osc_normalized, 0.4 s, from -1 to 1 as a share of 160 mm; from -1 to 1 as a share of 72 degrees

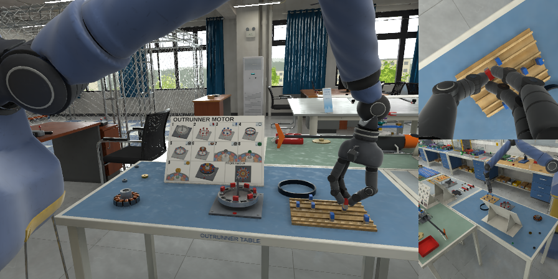R 274 -947 78, 2 16 -99, 71 70 13, 0, tips 0 -10 176, 15 13 178, -15 5 175. Base. Camera -493 -601 441, 97 6 -23, 6 -100 -4

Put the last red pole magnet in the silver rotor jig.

[0.025, 0.572, 0.206, -0.005, 0.001, 0.119, 1.00, 0.000, 0.000, 0.000, 0.000, 0.000, 0.000, 0.000, 0.000, 0.000, 0.000, 0.000, 0.000]
